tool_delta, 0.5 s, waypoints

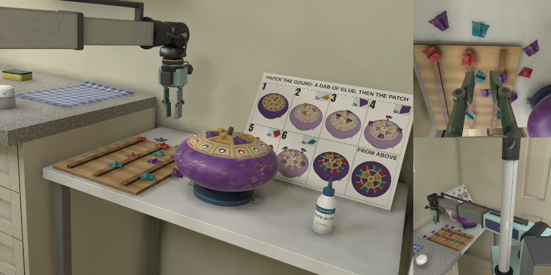R -77 288 1178, 6 100 1, 91 -5 -41, 24. Base. Camera 1215, 2 29 96, 100 -8 0

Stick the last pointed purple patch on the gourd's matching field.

R578416553504498452500 B500500500
